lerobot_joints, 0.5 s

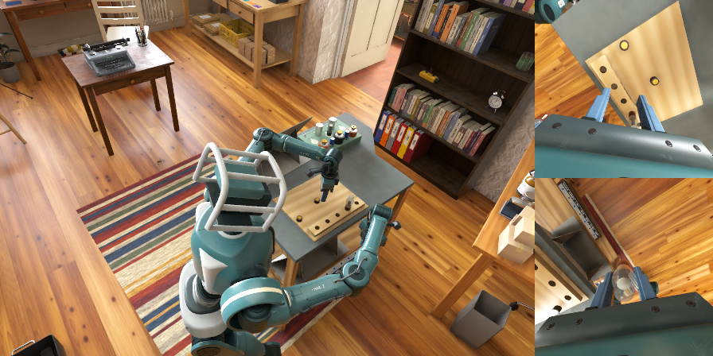R joints 88 -4 -88 47 -93 90 -136, 561 33 128, -1 0 -100, 12 -99 0, 36. L joints 94 57 -87 100 -87 96 25, 463 291 180, -1 1 -100, 32 95 1, 47. Torso joints 353. Base. Camera -64 -638 1282, 20 68 -70, 97 -23 5
{"right_j1.pos": 87.7, "right_j2.pos": -4.0, "right_j3.pos": -87.8, "right_j4.pos": 46.8, "right_j5.pos": -92.6, "right_j6.pos": 90.4, "right_j7.pos": -136.4, "right_grip.pos": 33, "left_j1.pos": 93.6, "left_j2.pos": 57.1, "left_j3.pos": -87.4, "left_j4.pos": 100.2, "left_j5.pos": -87.2, "left_j6.pos": 96.3, "left_j7.pos": 24.7, "left_grip.pos": 43, "t1.pos": 352.8, "forward.pos": 0.0, "left.pos": 0.0, "turn_left.pos": 0.0}

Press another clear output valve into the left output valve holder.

{"right_j1.pos": 87.8, "right_j2.pos": -4.0, "right_j3.pos": -87.8, "right_j4.pos": 46.8, "right_j5.pos": -92.6, "right_j6.pos": 90.5, "right_j7.pos": -136.4, "right_grip.pos": 26, "left_j1.pos": 91.6, "left_j2.pos": 46.6, "left_j3.pos": -87.6, "left_j4.pos": 78.3, "left_j5.pos": -90.2, "left_j6.pos": 94.4, "left_j7.pos": 60.0, "left_grip.pos": 43, "t1.pos": 352.7, "forward.pos": 0.0, "left.pos": 0.0, "turn_left.pos": 0.0}
